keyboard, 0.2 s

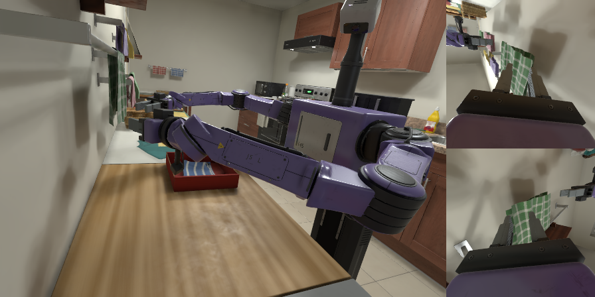R -289 145 882, -40 8 -91, 92 3 -40, 35. L -195 137 579, -75 7 66, -67 -4 -74, 34. Base. Camera 393, 3 30 95, 99 -11 0

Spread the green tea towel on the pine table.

R> a7 s7 k2 e1 L> a10 r1 s4 i2 q1 j1
